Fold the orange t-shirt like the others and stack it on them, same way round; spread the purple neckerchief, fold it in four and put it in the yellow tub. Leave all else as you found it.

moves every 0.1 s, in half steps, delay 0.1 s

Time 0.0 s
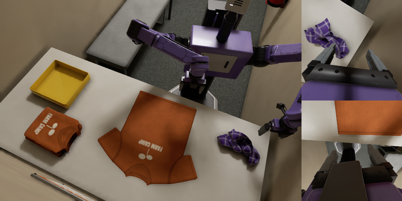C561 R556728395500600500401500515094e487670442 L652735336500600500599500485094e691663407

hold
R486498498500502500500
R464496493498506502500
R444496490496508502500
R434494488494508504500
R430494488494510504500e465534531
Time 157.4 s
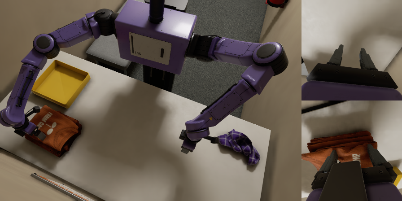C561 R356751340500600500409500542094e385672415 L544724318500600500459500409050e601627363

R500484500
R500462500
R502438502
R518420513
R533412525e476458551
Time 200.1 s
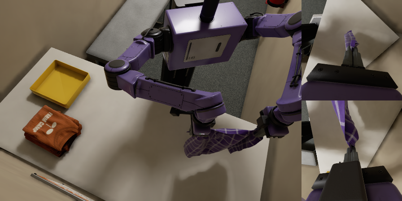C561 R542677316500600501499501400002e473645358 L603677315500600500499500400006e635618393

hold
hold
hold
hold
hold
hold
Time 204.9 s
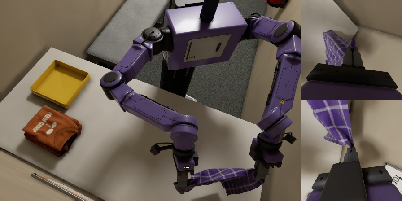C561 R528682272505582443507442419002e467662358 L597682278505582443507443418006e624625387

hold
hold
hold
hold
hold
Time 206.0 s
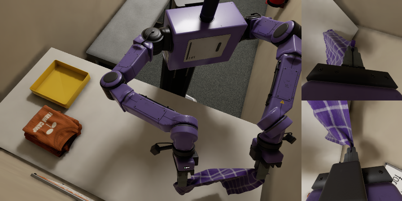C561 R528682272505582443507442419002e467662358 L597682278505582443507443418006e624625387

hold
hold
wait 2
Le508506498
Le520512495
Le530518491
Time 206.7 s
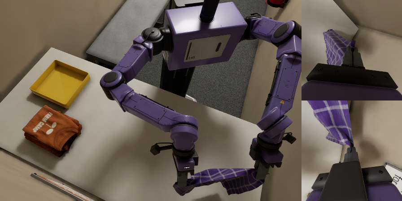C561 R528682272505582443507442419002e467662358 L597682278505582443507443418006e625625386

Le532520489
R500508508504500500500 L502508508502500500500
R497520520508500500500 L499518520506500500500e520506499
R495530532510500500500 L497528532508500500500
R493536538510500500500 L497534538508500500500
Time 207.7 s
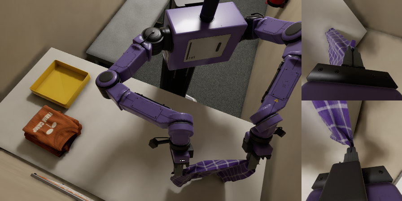C561 R527695284505587451508451413002e460666362 L596695290505587450509450414006e635625388

R499548542 L499548546
R499550542506500500500 L499550546504498500500e508494508
R499552544506500500500 L499552548504498500500
R499552544 L499552548506498500500
R499552546504498500500 L501552548
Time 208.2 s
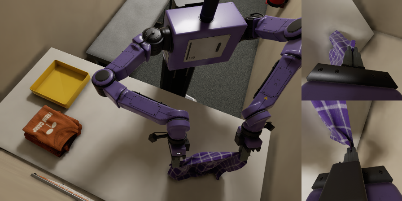C561 R527707294505589454509454412002e456669366 L596707301505588453510453412006e636622390

R499554548504498500500 L499554550504500500500
R499554548504498500500e481518519 L498556552504500500500
R499556550506498502500e483518518 L498554552506500500500
R499556550e485520518 L500556554506498500500
R499556550504500500500e483516520 L498556554
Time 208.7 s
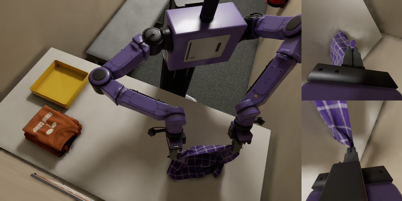C561 R527720306505590457510457410002e451673371 L596720313505590457510456411006e634620391

R498556552504500500500 L498556556
R498554552502498500500 L498554554502498500500
R498554552 L498554556e466494501
R498554552 L500556554e470500497
R499554550 L500554554e466502497
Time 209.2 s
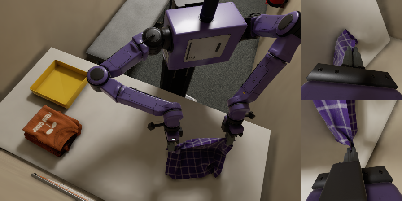C561 R526733318505591458511458410002e448676376 L595733326506590458511457410006e626619391

R499554550 L500554554e456502499
R499552550500498500500 L498552556e460506497
R498552552 L498552556500498500500e488518488
R498550552 L498550554e509526480
R501550550 L498548552
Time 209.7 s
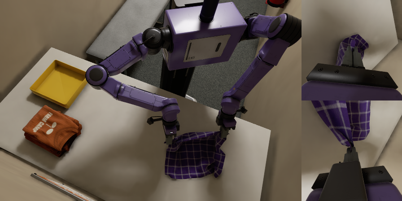C561 R526745330506591458511457410002e445679379 L595745339506590458512457410006e621622389

R499548550502498500500 L498548552500498502500
R497546550 L496546554
R494542552 L496544552
R496540552 L497540550
R497538550 L497540550
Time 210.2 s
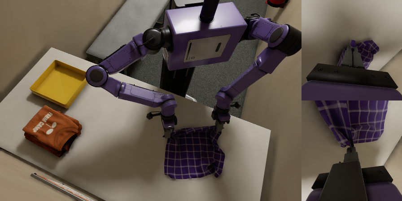C561 R526755340506591459512458410002e444681382 L595755350506590458513457410006e622627385

R497536550 L495536550
R495534548 L495534550
R495530548 L495530548
R495526550498500500500 L497526550
R495520548 L497520548498500500500
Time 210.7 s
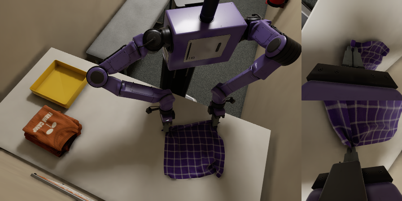C561 R525764353506591458512458410002e443684385 L593764362506591458513457410006e622637380

R497516548498500500500 L497516548e498528488
R497512536498500500500e496512512 L497512536498500500500e504526488
Le504516494
hold
L500500500
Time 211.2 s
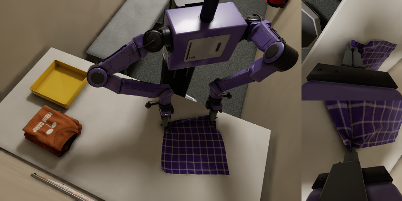C561 R524766360506590457512456411002e442686387 L593766369506590457513456411006e623641378

hold
R500500500500500500514 L500500500500500500509
R500500502502500502500 L500498502502500498500
R500500502504500502516 L502498506504500498505
R500500502508500502500 L502498510508500500500
R498502504510500502500 L504500512510500502500
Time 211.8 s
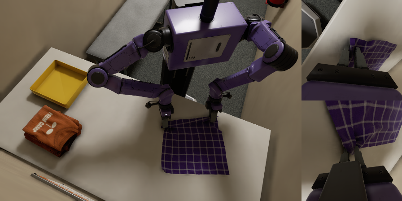C561 R524766360506591458513458410020e443686386 L593766370506590458513457410020e622640378

R498502506512500502500 L506502510512500502500
R498502506510500502500 L510502508510500500500
R498500504508500500500 L508502506508500500500
hold
hold
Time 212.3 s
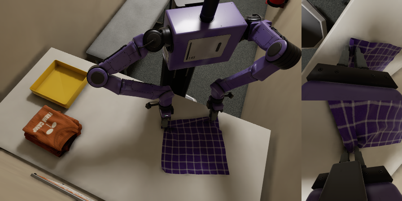C561 R523766361505594466513465407020e443685386 L594766372505594465513465407020e624639379

hold
hold
B498500500
B487500500
B472500500
B461500500
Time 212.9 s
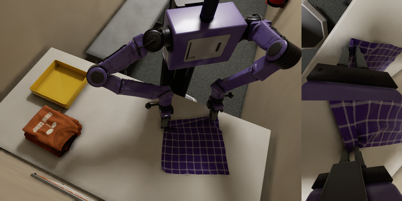C561 R523767363505594467513466407020e441685391 L594767374505594466513466407020e623639385

R498496510 B459500500
B468500500
B484500500
hold
hold
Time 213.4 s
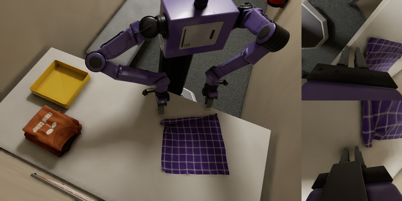C561 R519766381505594465513465407020e439685405 L590766392506593465513464407020e620639398

hold
hold
hold
hold
hold
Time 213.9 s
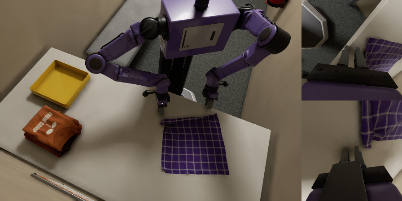C561 R519766380505594466513465407020e439685404 L590766391505594465513465407020e621639397

R502486496504502500495 L498486496504502500494
R502468496508502500500 L496468496508502502500
R506456488512504502500 L492456486514504502500
R511458476516504502500 L485458472518506503500
R517470458520506503500 L471472451520506503500e473460523
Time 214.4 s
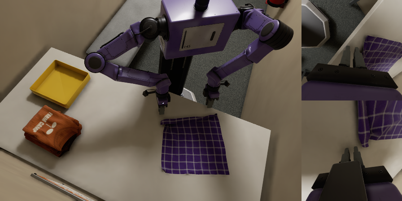C561 R520761378503596471512471405015e439682402 L590761389504596471512471405014e620630402

R522486447520506503500 L456486439518506503500e492496502
R524498439518506501500 L444496430516504502500e508528484
R524500435514504500500 L438500430514504502500e519548473
R526500435512504500500 L436502430514504502500
R526500437512504502500 L438502430514506502500
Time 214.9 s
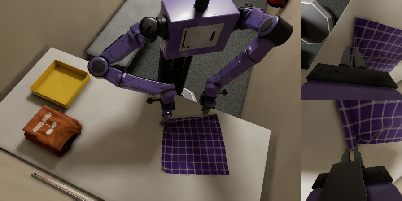C561 R524758366502599484508484402015e445683395 L580758375502599483509483402014e620632400

R526506439514504502500e541514461 L446506430516506500500
R526514443516504500500 L458512431516506500500
R521528455516504500500 L478526441514504502500
R517540468512504500500 L495540454512502502500
R510544484508502500500 L505546472508502502500
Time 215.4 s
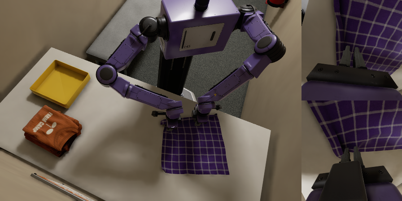C561 R531762352500600497504497400015e456687384 L568762358500600497504497400014e621653393

R506540496 L504542488504502500500
R500526504502500500500 L502526500
R500512510 L500512508500500500500
R497502522 L499502520
R495500534e484504514 L499500530
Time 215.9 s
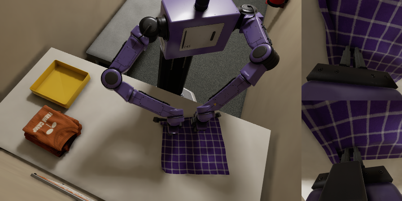C561 R531769351500600500504500400015e458689384 L569769357500600500504500400014e620658392

R495498546e479504517 L499498538
R492498552 L499498544e506484502
R492498554 L499498546e502478504
R492500554 L499500548e496478504
R494500554 L499500546e492478504
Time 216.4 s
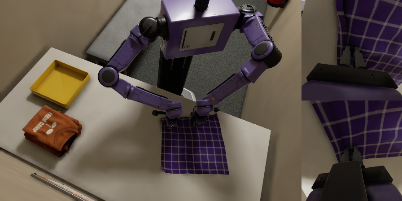C561 R530768361500600500504500400015e454689387 L568768365500600500504500400014e621654393

R494500554 L497500548e494480504
R492500554 L499500546
R492500554 L499500548
R492500554 L499500546
R494498554500500500505 L499498548500500500506
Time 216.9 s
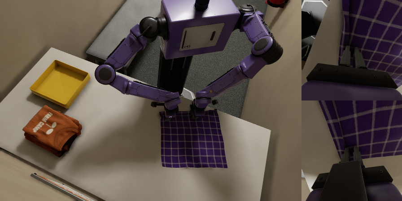C561 R528768375500600500504500400015e450688391 L568768377500600500504500400014e618648394

R491482546 L499482544
R489464534502500500507 L501464540500500500503
R485450520e477480517 L520450517
R484448508 L544448493502500500503
R480450497 L565450472e580472514
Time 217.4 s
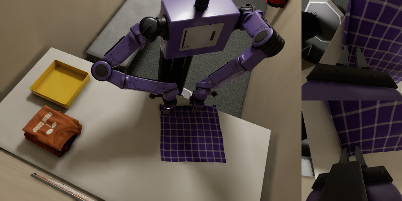C561 R526762383500600500504500400024e445684395 L570762385500600500504500400026e620639397

R480452489500500500505 L573452460e586480517
R480456485 L578456450e583488519
R477460481 L578458446500500500504e579490522
R473464475 L578464442e573496522
R471468471500500502504 L578470438500500498503e565502520
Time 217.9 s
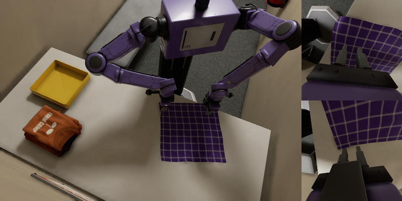C561 R521751380500600500504500400029e440678399 L587751374499600500504500400030e640635402

R469476463 L576476434
R465484459500500500503 L572484434
R461492453 L566492434
R459496451 L558498434498500500504
R461502451 L552500436
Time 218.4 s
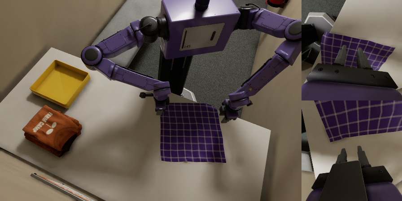C561 R513746371500600500504500400036e437674404 L604747359500600501504501400037e650639404

R465504455 L544504443
R477504469 L529502463500500500500e510522496
L512502484
hold
hold
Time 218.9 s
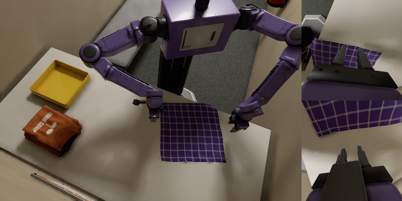C561 R507747364500600501504501400036e436673405 L611747350500600501503501400037e652643404

hold
hold
R510508494500500500509 L494508502500500500507
R520516489500502500500 L486516504500502500500
R535528479500504502500 L476528507
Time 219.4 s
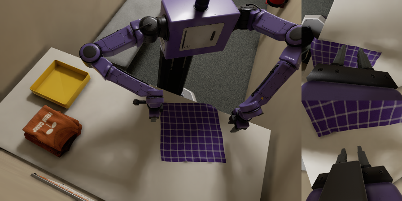C561 R508748363500600500504500400045e437674403 L610748350500600500504500400044e652643403

R547536471 L468538507500504500500
R555546468500504500500e548538445 L462546509500506500500
R557554468500506500500e550542449 L462554509500506500500
R547560473498506500500e545542461 L468558509498506500500
R535562481498504500500 L478562507498504500500
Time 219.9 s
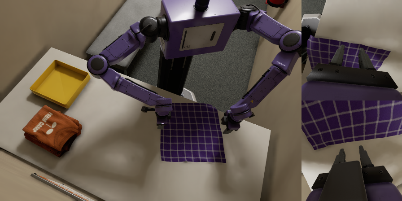C561 R519758356499600501500501400045e448683391 L603758352500600501500501400044e645649398

R520554489 L486554506
R512542496 L492542504
R504524498 L498524500
hold
R500500500
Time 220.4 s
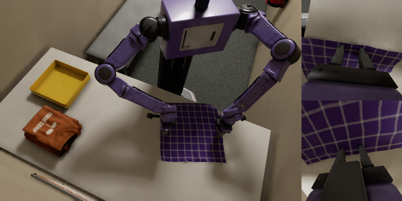C561 R523768354499600500498500400045e452687389 L600768353500600500498500400044e642655396

hold
hold
R500500500500502500500
R500502500 L500500500
R500504500 L500504500
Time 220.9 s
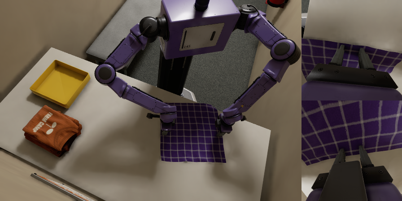C561 R523768354499600500498500400045e451687389 L600768353500600500498500400044e642655396

R500506500
R500506500 L500506502
R500506500 L500506500
R500506500 L500506500
R500508500 L500506500
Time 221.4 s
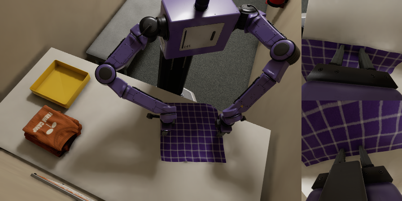C561 R523769354499600500498500400045e452687388 L600769353500600500498500400044e642655396

R500506500500500500492 L500506500500500500492
hold
hold
L500506500500500500503
R500506500500500500496 L500506500500500500496
